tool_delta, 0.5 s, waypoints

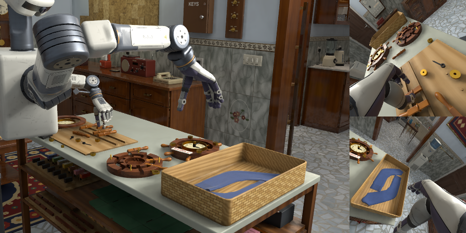R 74 245 1097, 0 100 0, 84 0 55, 96, tips 15 -12 123, 21 106 124, 4 106 125, -13 107 122, -28 104 102. L -349 527 1822, 0 100 0, -70 0 71, 15, tips 15 -25 124, 15 -68 125, 7 -43 74, -10 -40 66, -21 -39 59. Base. Camera 599, 1 25 97, 100 -3 0

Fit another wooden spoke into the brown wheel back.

R500500500 L499499538500500499495t500496500i500504500m500500500r500500500l500500500 B500500500
